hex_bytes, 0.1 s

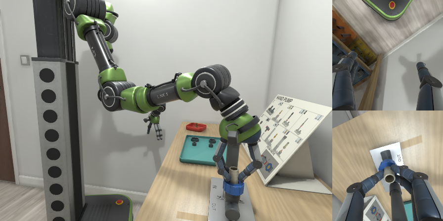R 175 233 434, 1 100 0, -90 1 43, 12, tips 0 -14 144, 12 15 146, -12 15 146. L -75 415 1297, 0 100 0, -59 0 81, 126, tips 0 75 145, 12 -74 147, -12 -74 147. Camera 1103, 1 18 98, 100 -3 0

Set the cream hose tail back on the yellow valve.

800800800800800800EBA8007CC80D80083480D80083480E800800800800800800000800800800800800800800800800
